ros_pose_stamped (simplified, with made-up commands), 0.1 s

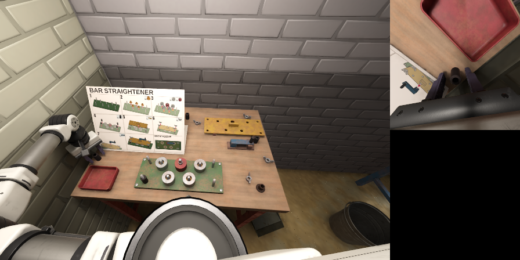R 657 401 27, 0 0 -100, -72 69 1, 47. Base. Camera 247 -10 628, 64 -9 -76, -13 -99 0
pose: {position: {x: 0.6566, y: 0.4012, z: 0.0268}, orientation: {x: 0.393, y: -0.920, z: -0.003, w: 0.001}}
gripper: {position: 0.0471}
base: {forward: 0.0000, left: 0.0000, turn_left: 0.000}

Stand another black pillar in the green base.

pose: {position: {x: 0.6565, y: 0.4012, z: 0.0263}, orientation: {x: 0.393, y: -0.920, z: -0.003, w: 0.001}}
gripper: {position: 0.0071}
base: {forward: 0.0001, left: 0.0001, turn_left: 0.000}
